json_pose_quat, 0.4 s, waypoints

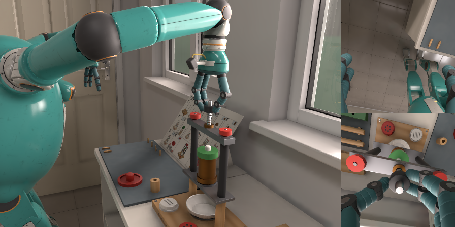R 398 -553 343, -1 0 -100, -7 100 0, 20, tips 0 -19 145, 12 19 146, -12 18 146. L 357 235 288, 0 0 -100, 0 -100 0, 126, tips 0 75 145, 12 -74 147, -12 -74 147. Base. Camera -101 -1084 521, 55 79 -27, 82 -57 1
{"right": {"position": [0.398, -0.553, 0.343], "rotation": [0.006, 0.034, -0.999, -0.002], "gripper": 0.020, "thumb": [0.000, -0.019, 0.145], "index": [0.012, 0.019, 0.146], "middle": [-0.012, 0.018, 0.146]}, "left": {"position": [0.357, 0.235, 0.288], "rotation": [0.002, 1.000, 0.001, 0.000], "gripper": 0.126, "thumb": [0.000, 0.075, 0.145], "index": [0.012, -0.074, 0.147], "middle": [-0.012, -0.074, 0.147]}, "base": [0.000, 0.000, 0.000]}

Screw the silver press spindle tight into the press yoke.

{"right": {"position": [0.398, -0.553, 0.341], "rotation": [0.005, -0.407, -0.913, 0.002], "gripper": 0.005, "thumb": [0.000, 0.001, 0.137], "index": [0.012, 0.002, 0.140], "middle": [-0.012, 0.001, 0.141]}, "left": {"position": [0.358, 0.234, 0.287]}}
